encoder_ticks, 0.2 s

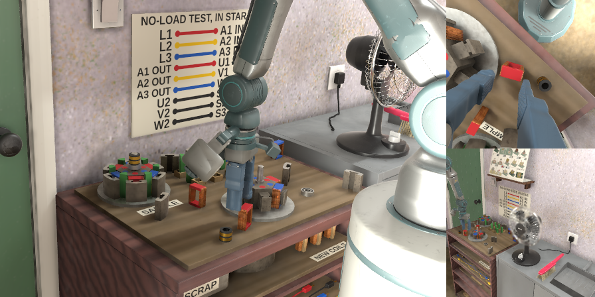R joints 0 37 127 -1 16 -14, 452 -3 73, 1 0 -100, -25 97 0, 44. Torso joints 304. Camera -204 929 604, 56 -75 -34, -79 -61 6
2052,2468,3492,2042,2227,1888,44,304

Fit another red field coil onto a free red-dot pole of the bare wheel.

2053,2495,3486,2040,2209,1885,44,304
